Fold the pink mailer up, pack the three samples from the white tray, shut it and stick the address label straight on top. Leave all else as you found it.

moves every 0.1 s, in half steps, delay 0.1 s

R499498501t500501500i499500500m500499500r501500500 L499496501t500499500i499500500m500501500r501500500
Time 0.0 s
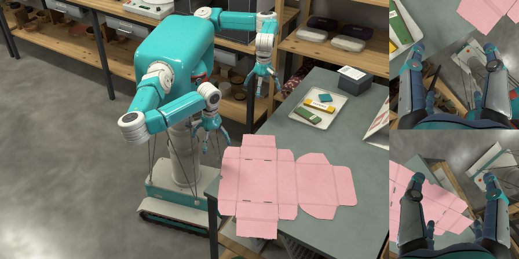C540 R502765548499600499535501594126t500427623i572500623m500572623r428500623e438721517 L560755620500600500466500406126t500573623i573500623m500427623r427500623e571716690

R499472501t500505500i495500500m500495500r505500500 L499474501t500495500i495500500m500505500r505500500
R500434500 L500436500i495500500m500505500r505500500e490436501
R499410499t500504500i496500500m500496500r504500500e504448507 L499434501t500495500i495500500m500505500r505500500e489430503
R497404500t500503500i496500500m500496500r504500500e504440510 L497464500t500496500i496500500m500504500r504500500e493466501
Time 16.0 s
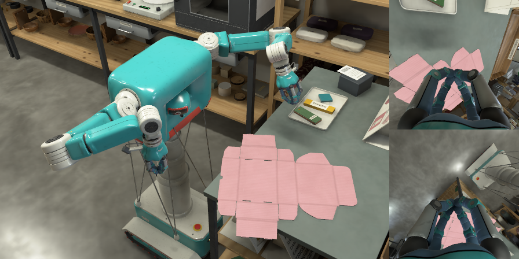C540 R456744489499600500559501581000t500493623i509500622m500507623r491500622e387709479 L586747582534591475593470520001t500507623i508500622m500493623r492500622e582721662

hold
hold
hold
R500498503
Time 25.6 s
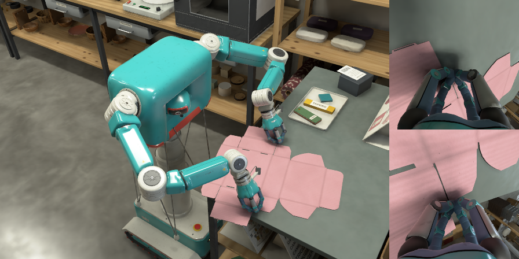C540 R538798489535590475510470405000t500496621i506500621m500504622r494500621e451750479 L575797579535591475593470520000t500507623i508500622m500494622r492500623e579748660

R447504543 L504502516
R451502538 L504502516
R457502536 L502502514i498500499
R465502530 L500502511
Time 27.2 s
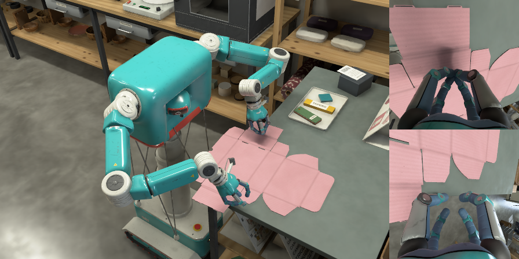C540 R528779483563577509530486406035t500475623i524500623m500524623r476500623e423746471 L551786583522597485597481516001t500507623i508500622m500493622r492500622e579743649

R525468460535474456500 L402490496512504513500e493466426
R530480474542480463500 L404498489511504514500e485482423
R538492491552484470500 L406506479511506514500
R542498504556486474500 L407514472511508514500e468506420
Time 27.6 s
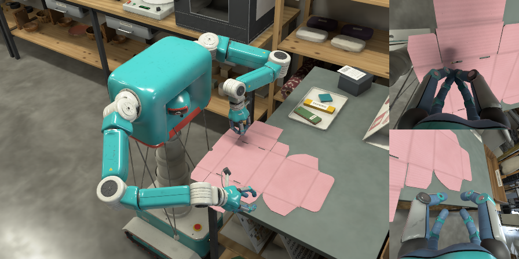C540 R535774477578549540543505410037t500475623i525500623m500525623r475500623e424757475 L530786580511599493599490511001t500507623i508500622m500493622r492500622e576740632

R544502508559486477500 L409518471508508514500e465496423
R542504510558486480500 L413520472507506513500
R544506508557484482500 L433524479507506510500
R542502507554484482500 L455528485504504507500
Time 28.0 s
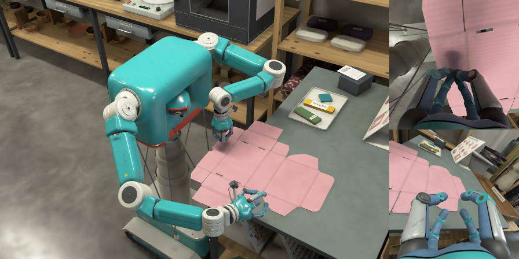C540 R543775479578518560553532421037t500475623i525500623m500525623r475500623e436766481 L513790575503600499600497506001t500507623i508500622m500493622r492500622e570740620

R527502508536490488500 L478530494501502504500
L492532500
L497532500
L500532500
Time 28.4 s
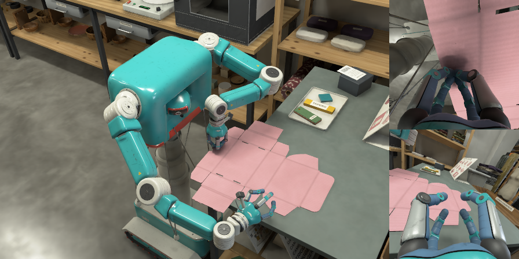C540 R548776480575499567561543433037t500475623i525500623m500525623r475500623e451768487 L509798573500600500600500504001t500507623i508500622m500493622r492500622e566745616

R500498500 L503530500t500493496i491500495m500510495r510500494
L503528500t500496498i495500498m500506498r506500497
L500516500t500497499i497500499m500503499r504500498
hold
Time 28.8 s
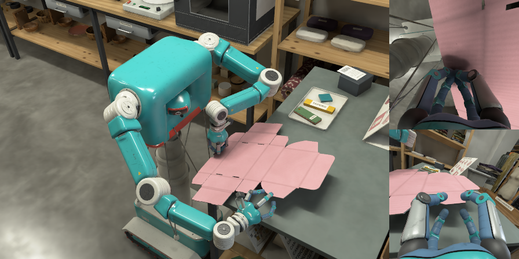C540 R548776480575500567560543433037t500475623i525500623m500525623r475500623e450768487 L510804573500600500600500505000t500506622i508500622m500493622r492500622e566749617

Li497500498m500503498
Lr504500498
R500498503t500501500i499500500m500499500r501500500
R508502509501500501500t500503499i495500498m500494498r506500498
R521506516504500504500t500501500i499500500m500499500r501500500
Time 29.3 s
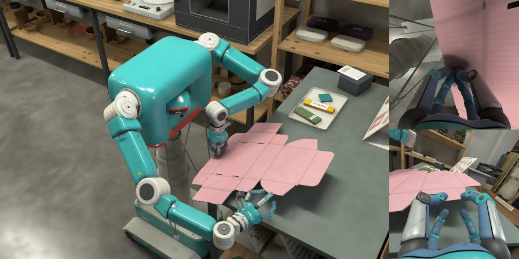C540 R548776480575500566560543433036t500475623i525500623m500525623r475500623e451768487 L509804573500600500600500504000t500507623i508500622m500493622r492500622e566749617

R529504522t500503499i494500498m500494498r506500498
R529500525501502504500t500499501i502500501m500502501r498500501
R529498528i502500501
R529496530500500500500
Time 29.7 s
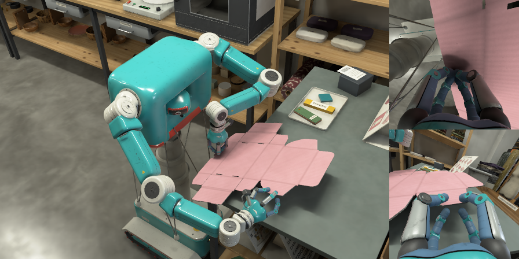C540 R554777484575500566559546433030t500477622i521500622m500521622r479500622e455768489 L510804573500600500600500504000t500506623i508500622m500493622r492500622e566749617

R530494532
R530494532
R530494529
R530494529
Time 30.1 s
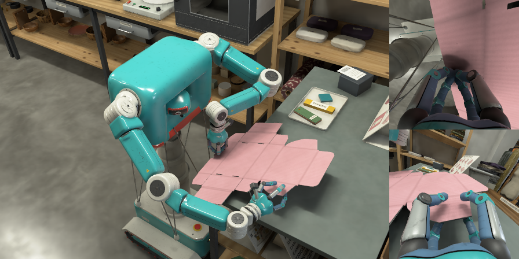C540 R561777490575500566559546433035t500476623i524500623m500524623r476500623e459768492 L509804573500600500600500504000t500506623i508500622m500493622r492500622e566749617

R518494519 Lt500498498
hold
R499498501
hold
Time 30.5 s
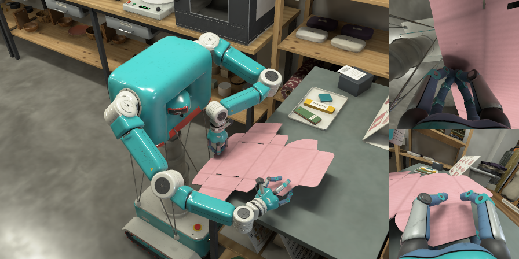C540 R565777494575500566559546433035t500476623i524500623m500524623r476500623e462767494 L509804573500600500600500504000t500507622i508500622m500493622r492500622e566749617

Rt500504500i497500500m500497500r504500500
Rt500505500i495500500m500495500r505500500 Lt500494497i491500495m500509495r510500495
Rt500505500m500495500r506500500 Lt500485491i478500486m500522485r522500485
Rt500505500i495500500m500495500r506500500 Lt500483489i475500482m500525482r526500481
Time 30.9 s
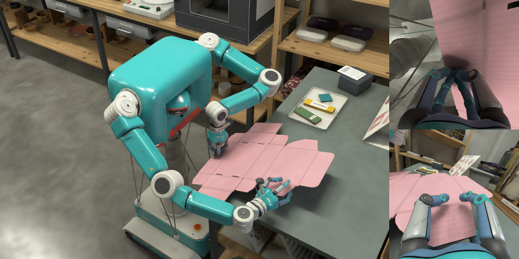C540 R565777494575500566559546433027t500480623i521500623m500520623r480500623e462767494 L510804573500600500600500504000t500506622i507500621m500494622r493500622e566749617

Rt500505500i495500500m500495500r506500500 Lt500480486i472500478m500528477r529500477
Rt500505500i495500500m500494500r506500500 Lt500478483i468500473m500531473r532500472
Rt500505500i495500500m500494500r506500500 Lt500475480i465500468m500534467r535500467
Rt500505500i495500500m500494500r507500500 Lt500473476i463500463m500536462r538500461
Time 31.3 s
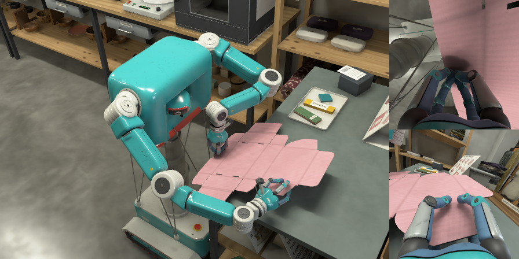C540 R565777494575500566559546433017t500485623i516500623m500515624r485500624e462767494 L510804573500600500600500505000t500505622i506500621m500495621r494500621e566749617

Rt500505500i495500500m500494500r507500499 Lt500471473i461500457m500538457r540500456
Rt500505500i494500500m500494500r507500499 L499498501t500475478i464500465m500535465r536500464
Rt500505500i494500500m500494500r504500499 Lt500480484i470500475m500529475r530500474
Rt500500499i494500499m500497499r502500499 Lt500486490i478500484m500522484r523500483
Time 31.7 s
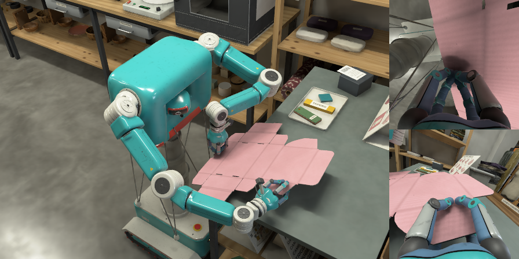C540 R565777494575500566559546433006t500490624i511500624m500510624r490500624e462767494 L510804573500600500600500504000t500505621i506500621m500495621r494500622e566749617

Rt500507496i491500495m500489494r511500494 Lt500492494i486500491m500513491r514500491
Rt500520486i473500479m500472478r530500478 Lt500485489i477500483m500523482r523500482
Rt500530475i462500461m500461460r540500459 Lm500523482r524500482
Rt500531472i461500456m500459454r542500453 Lt500486491i478500485m500522485r523500484
Ri461500456
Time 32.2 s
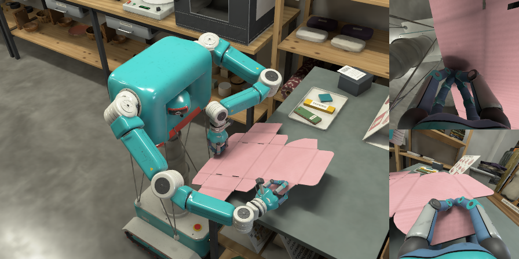C540 R565777494575500566559546433000t500493622i508500623m500507623r493500623e462767494 L510804573500600500600500504000t500505622i506500622m500495622r494500622e566749617

Rt500529474 Lt500485491i477500485
hold
Li477500484m500522484
Lt500483488i474500481m500525481r526500481
L499496501t500479484i469500474m500530474r532500474
R497498500499500499500 L494476503497500497500t500476481i465500468m500534469r535500468
R497502500499500496500 L493452504495500491500t500474477i463500463m500536463r537500462
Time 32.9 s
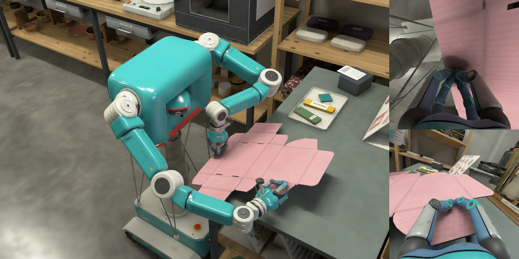C540 R565777494575500566558546433000t500494622i508500623m500507623r493500623e462767494 L510804573500600500600500504000t500505622i506500622m500495622r494500622e566749617

R499504501499498496500 L512448489486500477500t500471474i461500458m500538458r539500457
R499504501499498496500 L538460470475500463500t500471472i460500455m500539455r540500454
R500504500499500496500 L553468457469500453500t500475478i464500464m500535464r537500463
R500504500497500494500 L559470452467500448500t500480484i470500474m500529474r531500473e488442470
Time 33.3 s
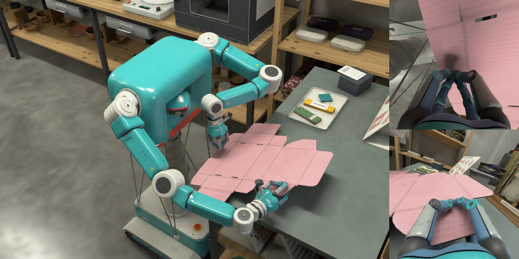C540 R565778494575499566560544433000t500493622i508500623m500507623r493500623e463767495 L513795570516598490599484505000t500504622i505500622m500495622r495500622e565741613

R499504501 L562470452466500447500t500486490i477500483m500522483r523500482e487426469
R499504501496500496500 L561472453466500447500t500492494i486500490m500514490r515500490
R499504501496502496500 L552484459470502454500t500499498i495500497m500504497r505500497
R499502501497502494500 L540500467477502464500t500500499i497500498m500502498r503500498
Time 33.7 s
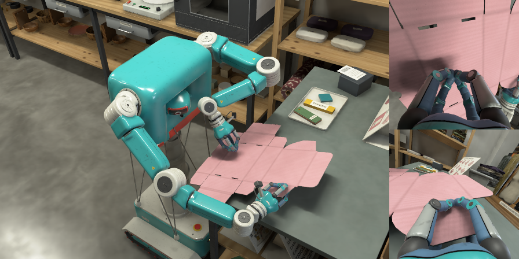C540 R565780494575498566561540432000t500493622i508500623m500507623r493500623e464767496 L529789558555575465583446515000t500506622i506500622m500494622r494500623e561728606

R499504501499502496500 L524520482485500478500
R499504501497502497500 L509538495
R497506500496502496500 L500540500i496500498
R496502501496502493500 L499532501
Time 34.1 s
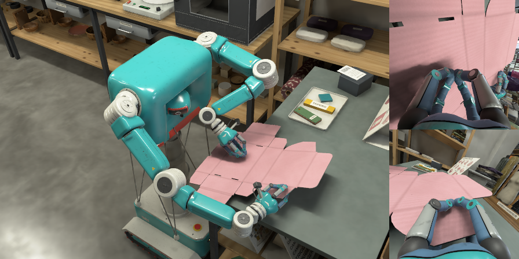C540 R565781494576497565561538430000t500493622i508500623m500507623r494500623e464768497 L534794554564564459575437520001t500508622i508500623m500493622r492500623e559732604

R484480510489498480500 L497520503
R471452519481494466500i461500455r540500454e465522489 Li497500499m500502499
R461442526476494460500e452528488 Lm500501499
R457442530474496458500e451532492 L498512504503500500500
